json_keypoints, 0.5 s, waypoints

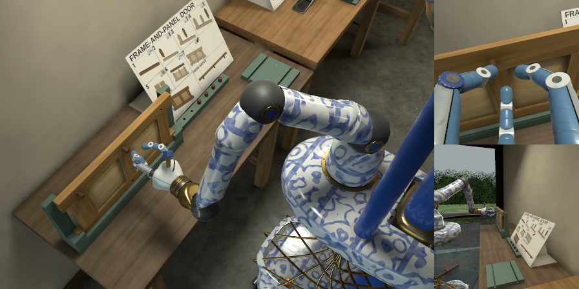R 550 325 240, 99 -9 -8, -12 -77 -63, 27, tips 0 -22 146, 18 10 146, -19 11 146. Base. Camera -23 717 1242, 35 -45 -82, -79 -62 0
{"arm": {"points": [430.5, 336.0, 249.3, 552.4, 343.1, 254.7, 546.8, 307.0, 225.1], "thumb": [0.0, -21.6, 146.1], "index": [18.2, 10.5, 146.5], "middle": [-19.1, 10.7, 146.4]}, "base": [0.0, 0.0, 0.000]}

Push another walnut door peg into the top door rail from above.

{"arm": {"points": [433.0, 256.7, 246.2, 547.4, 223.4, 218.3, 523.8, 207.1, 180.8], "index": [17.9, 10.5, 146.3], "middle": [-19.4, 11.1, 146.2]}, "base": [-0.1, -0.1, 0.000]}
